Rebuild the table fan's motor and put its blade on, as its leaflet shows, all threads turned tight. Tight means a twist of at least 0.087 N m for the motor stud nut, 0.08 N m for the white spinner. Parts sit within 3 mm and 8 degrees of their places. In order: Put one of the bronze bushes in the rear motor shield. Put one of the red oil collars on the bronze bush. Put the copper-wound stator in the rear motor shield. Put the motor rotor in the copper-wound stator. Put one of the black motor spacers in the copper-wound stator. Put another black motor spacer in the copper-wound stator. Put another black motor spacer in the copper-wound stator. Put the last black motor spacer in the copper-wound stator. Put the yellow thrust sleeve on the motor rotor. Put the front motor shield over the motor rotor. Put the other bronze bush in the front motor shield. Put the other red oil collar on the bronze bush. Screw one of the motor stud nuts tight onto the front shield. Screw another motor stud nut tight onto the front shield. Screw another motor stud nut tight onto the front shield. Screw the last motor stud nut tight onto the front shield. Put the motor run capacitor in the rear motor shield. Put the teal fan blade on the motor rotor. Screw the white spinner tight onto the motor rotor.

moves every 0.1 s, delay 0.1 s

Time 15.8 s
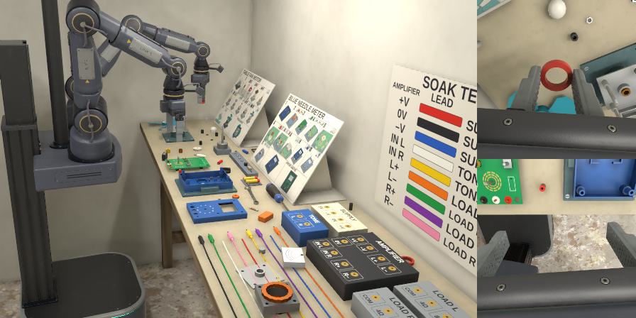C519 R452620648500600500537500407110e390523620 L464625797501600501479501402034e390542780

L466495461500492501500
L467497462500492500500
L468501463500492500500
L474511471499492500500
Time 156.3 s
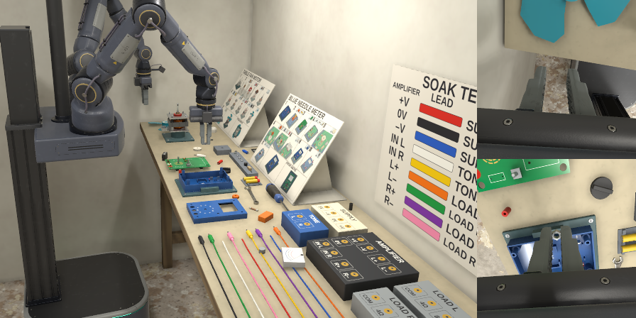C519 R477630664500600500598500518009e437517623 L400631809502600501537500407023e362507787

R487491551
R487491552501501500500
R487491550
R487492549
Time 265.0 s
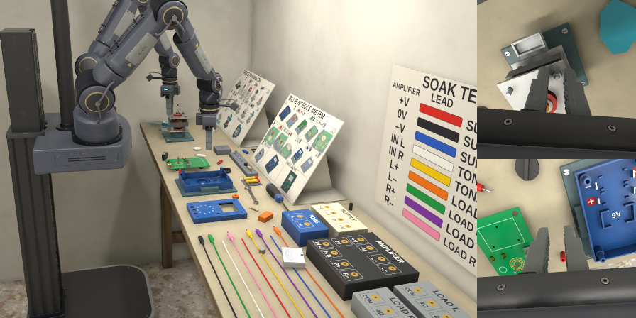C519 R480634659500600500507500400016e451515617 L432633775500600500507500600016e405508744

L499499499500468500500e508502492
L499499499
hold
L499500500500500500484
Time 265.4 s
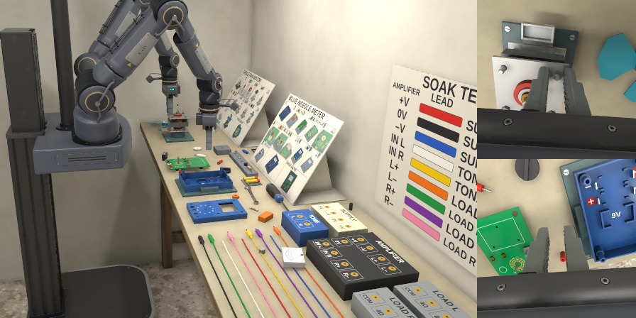C519 R480634659500600500507500400016e451515617 L432633775500600500468500595016e409508740

hold
hold
hold
hold
hold
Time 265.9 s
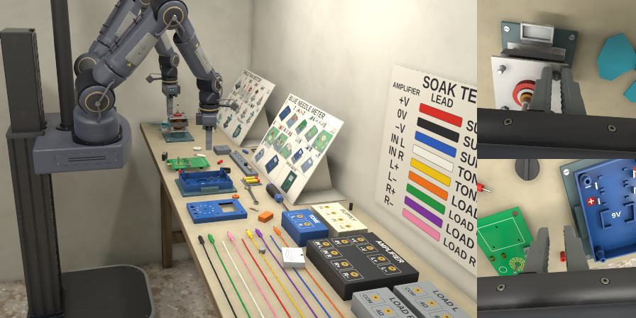C519 R480634659500600500507500400016e451515617 L432633775500600500468500595009e409509740

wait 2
L499499499500524500500
L499499499500547500500
L499499499500554500500
L499499499500554500500
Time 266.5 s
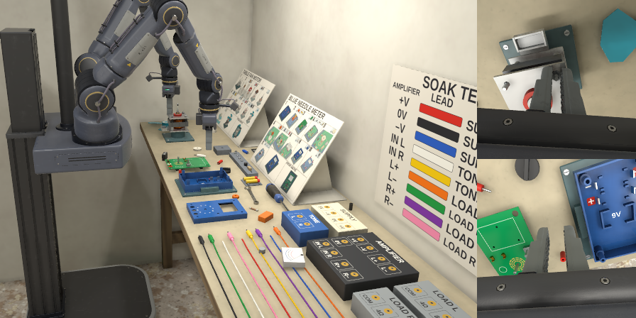C519 R480634659500600500507500400016e451515617 L432633775500600500513500599009e407508743

L499499499500555500500
L499499499500556500500
L499499499499555500500
L499499499499556500500
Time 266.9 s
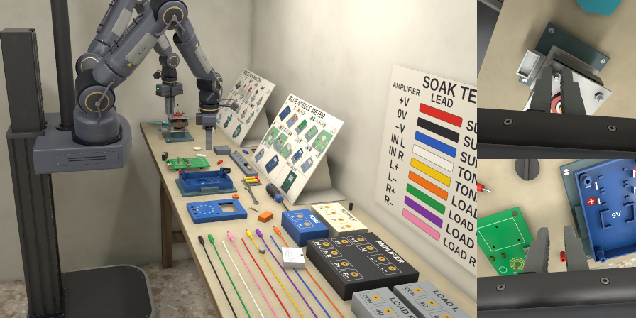C519 R480634659500600500507500400016e451515617 L432633775500600501582500557009e401508749

L499499499500555500500
L500499499500556500500
L500499499500554500500
L500499499499556500500
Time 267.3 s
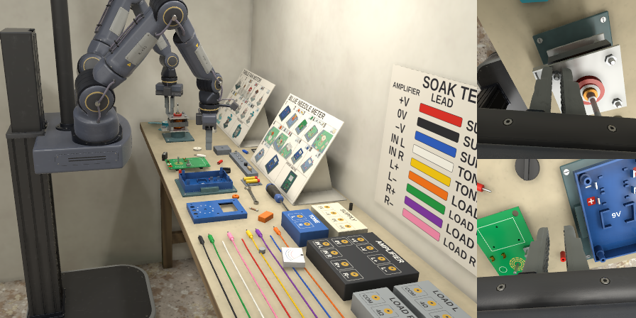C519 R480634659500600500507500400016e451515617 L432633775500600501597500477009e396508755

L500499499499554500500
L500499499500555500500
L500499499500556500500
L500499499500554500500
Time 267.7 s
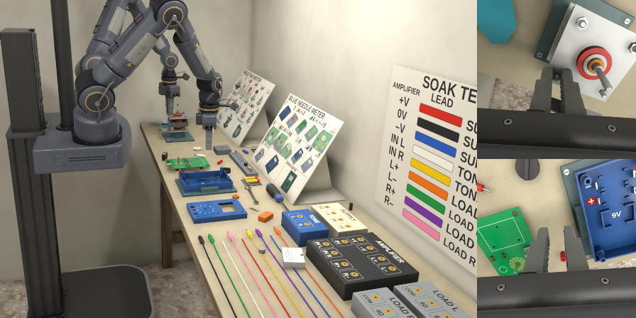C519 R480634659500600500507500400016e451515617 L432633775500600500548500412009e392509760

L500499499500556500500
L500499499500556500500
L500499499500556500500e490506513
L500499499499556500500
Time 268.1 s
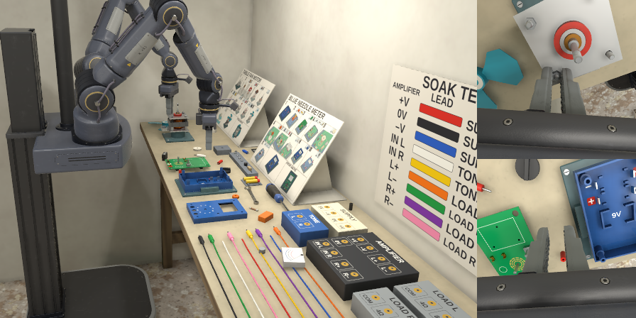C519 R480634659500600500507500400016e451515617 L432633775499600501468500405009e388511764

L500499499499556500500
L500499499500555499500
L500499499500556499500
L500499499500555500500
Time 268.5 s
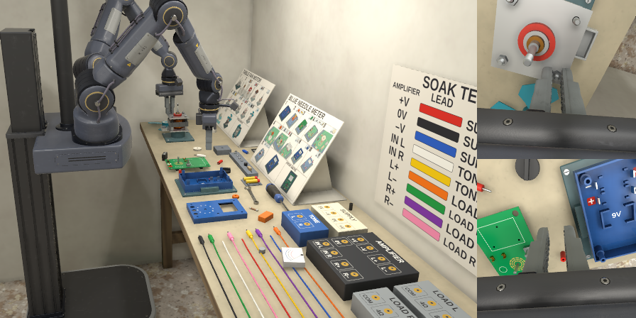C519 R480634659500600500507500400016e451515617 L432634775500600501408500461009e384513769

L500499499500555500500
L500499499500555500500
L500499499500556500500
L500499499500557500500
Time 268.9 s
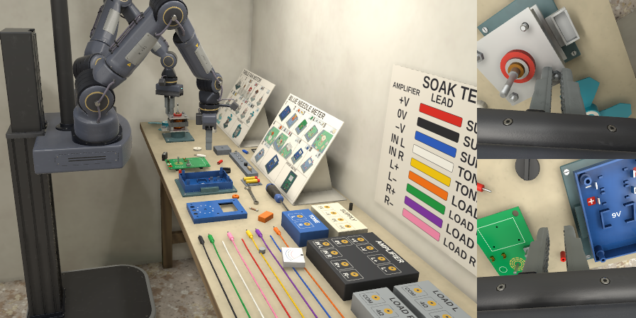C519 R480634659500600500507500400016e451515617 L432634775500600501409500541009e381516772

L499499499500556500500
L499499499500551500510
L499499499500533500507
hold
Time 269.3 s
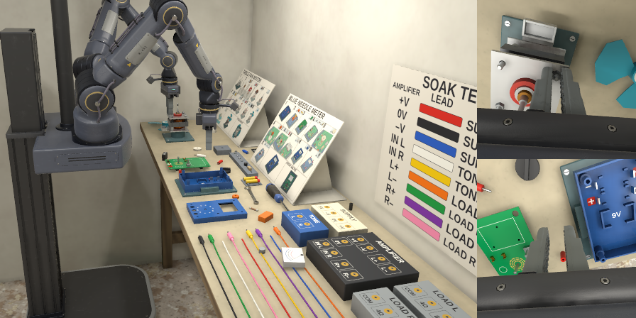C519 R480634659500600500507500400016e451515617 L432634775500600501464499593009e378518775

hold
L499499499500500500500
hold
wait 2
L500499500500477500500
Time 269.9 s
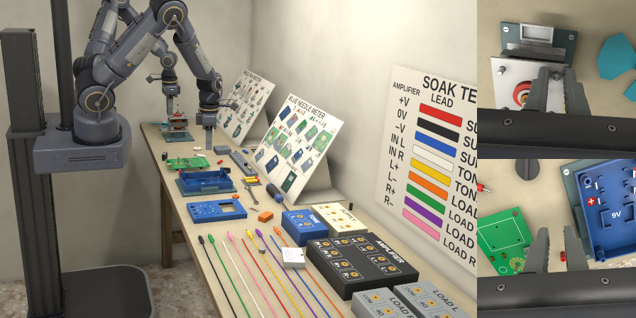C519 R480634659500600500507500400016e451515617 L432633775500600501469499595016e378518776

L500499500500455500500
L499499499500447499500
L499499499500447500500
L499499499500447500500
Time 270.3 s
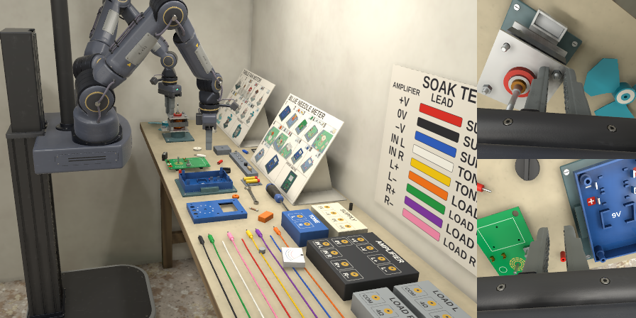C519 R480634659500600500507500400016e451515617 L432634775500600500425500566016e380517774

L499499499500447500500
L499499499500447500500
L499499499500446500500
L499500499501447500500
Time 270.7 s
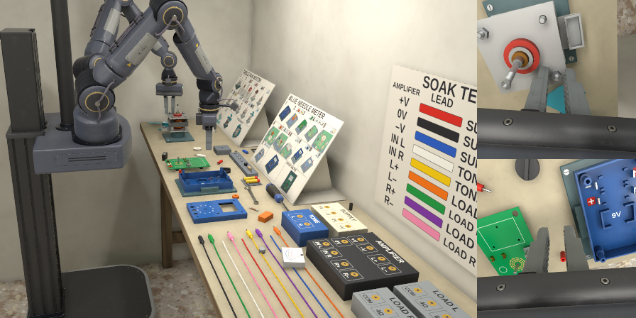C519 R480634659500600500507500400016e451515617 L432633775500600500400500491016e383514770

L500500499501447500500e506498494
L500499499500447500500
L499499500500447500500
L499499500500446500500
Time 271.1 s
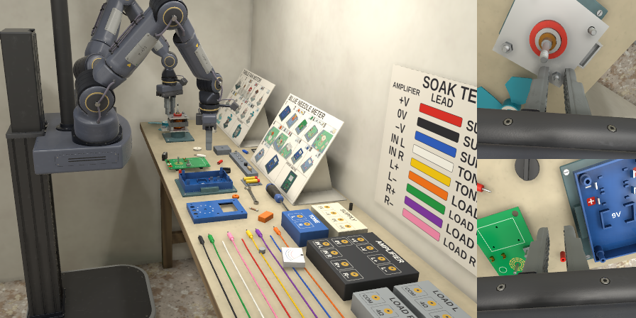C519 R480634659500600500507500400016e451516617 L432634775500600500437500423016e385513767

L499499499500446499500
L499499499500447499500
L499499499500447500500
L499499499500447500500
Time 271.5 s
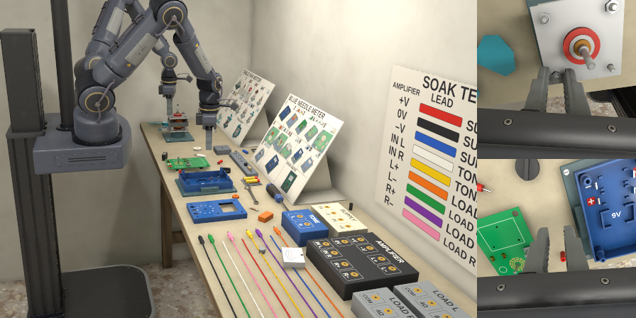C519 R480634659500600500507500400016e451516617 L432634775501600500513500401016e388511763

L499499499500447500500
L499500499500447500500
L500500500500447500500
L500499500500448500500
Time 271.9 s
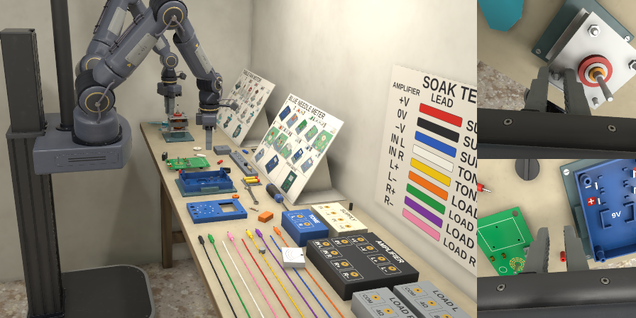C519 R480634659500600500507500400016e451516617 L432634775500600500581500441016e392509758

L499499499500447500500
L499499499500446500500
L499499499500446500500
L499499500500448500500
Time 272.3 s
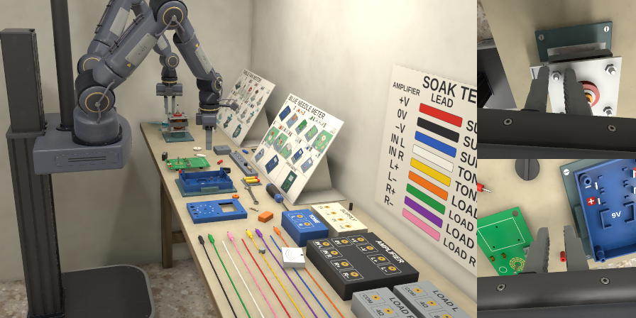C519 R480634659500600500507500400016e451516617 L432633775500600500599500517016e397508753

L499500500501450500500
L499500499501469500500
L499499499
hold
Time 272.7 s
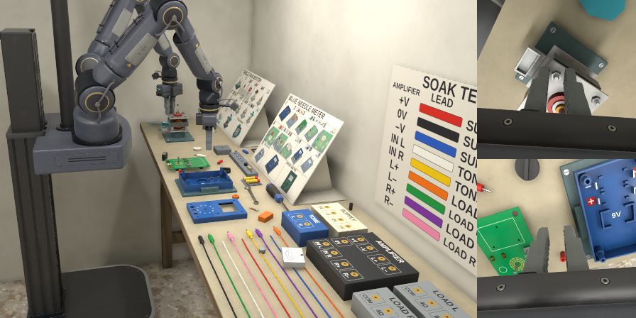C519 R480634659500600500507500400016e451516617 L432634775500600501567500574016e402508748

L500499500500501499484
hold
L499500499500500500500
hold
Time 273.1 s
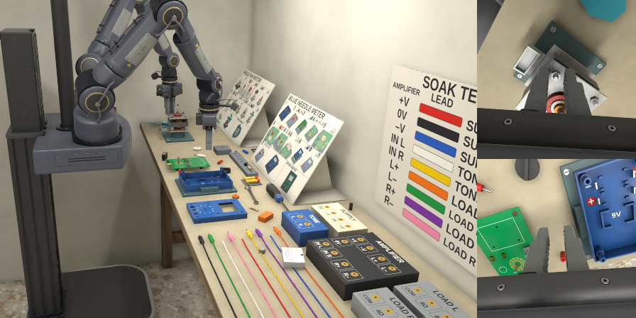C519 R480634659500600500507500400016e451516617 L432633775500600500566499575016e401508748

hold
hold
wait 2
L499499500500523500500
L499499500500546500500
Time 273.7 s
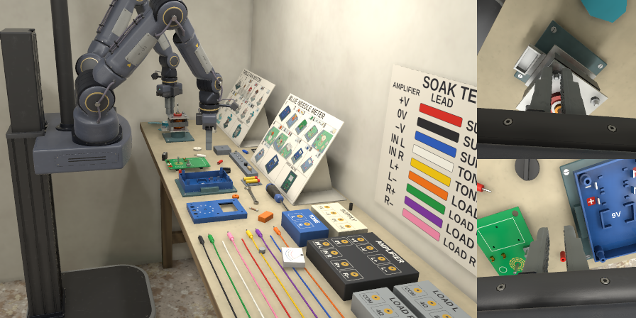C519 R480634659500600500507500400016e451516617 L432634775500600500569500572009e401508748

L499499500500554500500
L499499500500554500500
L499499500500553500500
L500499500500554500500
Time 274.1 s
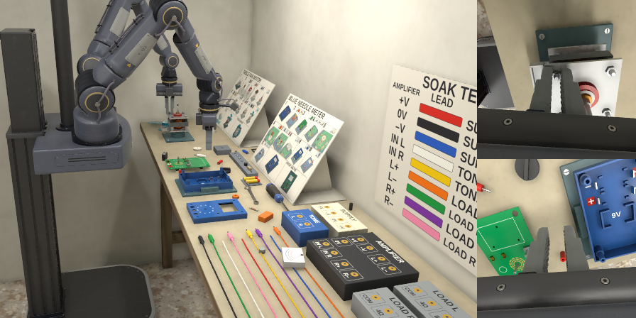C519 R480634659500600500507500400016e451516617 L432634775500600500600500501009e397508753

L500499500500555500500
L500499500500555500500
L500499500500554500500
L500499500500555500500
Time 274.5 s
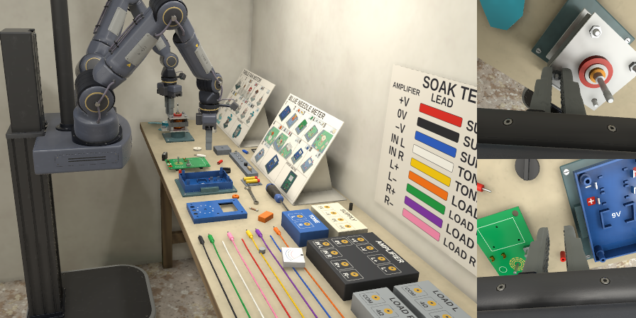C519 R480634659500600500507500400016e451516617 L432634775500600500568500427009e393509758

L500499500500553500500
L500499499500554500500
L500499499500554500500
L500499499500555500500e491505513
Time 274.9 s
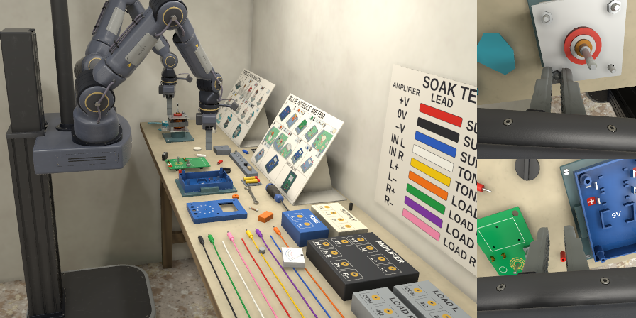C519 R480634659500600500507500400016e451516617 L432634775500600500494500400009e389511763

L500499499500554500500
L500499499500554500500
L500499499500554500500
L500499499499554500500
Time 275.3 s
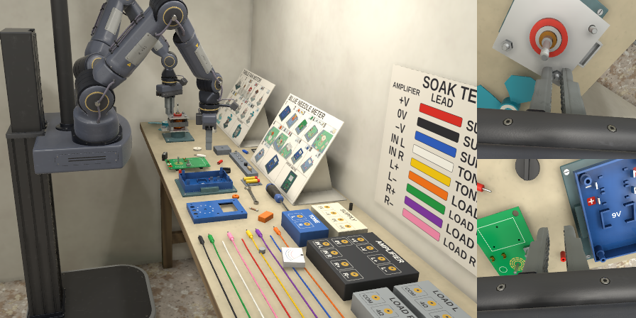C519 R480634659500600500507500400016e451515617 L432634775500600501423500436009e385513767

L500499499499555500500
L500499499500555500500
L500499499500555499500
L500499499500554499500
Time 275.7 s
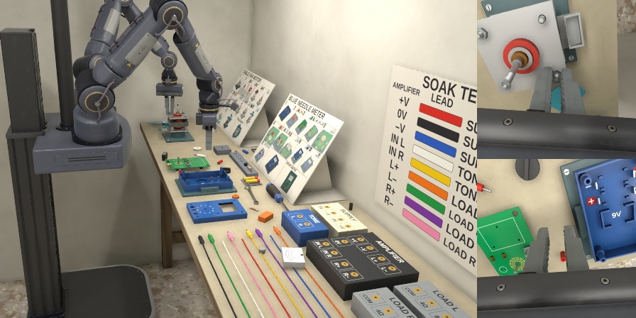C519 R480634659500600500507500400016e451515617 L432634775500600501401500512009e382515771

L499499499500555500500
L499499499500550500500
L499499499500531500500
L499499499500512500500
